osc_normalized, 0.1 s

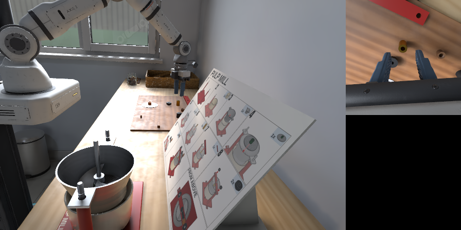R 639 271 940, 0 0 -100, 51 -86 0, 40. Base. Camera 541 -743 1202, 7 93 -36, 100 -5 6

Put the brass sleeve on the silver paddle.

[0.003, 0.003, -0.050, 0.019, 0.004, 0.000, 0.37, 0.000, 0.000, 0.000]
